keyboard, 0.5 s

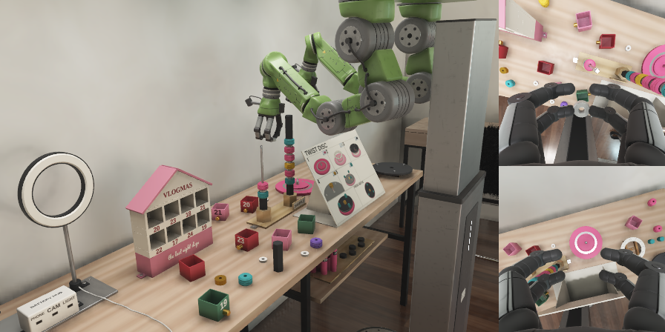R 197 282 1795, -21 94 27, 79 0 62, 52, tips 18 -34 133, 18 34 133, -18 33 133, -18 -34 133. L 48 351 1455, -11 99 5, 42 0 91, 18, tips 18 17 131, 18 -17 131, -18 -18 131, -18 18 131. Base. Camera 674, -1 29 96, 100 4 0

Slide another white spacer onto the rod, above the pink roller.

L> d3 f10 w21 e4 x1 ring 0 -1 0
